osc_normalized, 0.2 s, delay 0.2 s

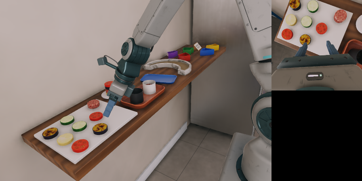R 553 -11 74, 46 19 -87, 39 -92 0, 68. Camera 115 419 414, 54 -73 -43, -83 -56 -10

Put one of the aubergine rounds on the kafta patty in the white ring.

[-0.007, 0.074, -0.038, 0.001, 0.003, 0.064, -0.23]
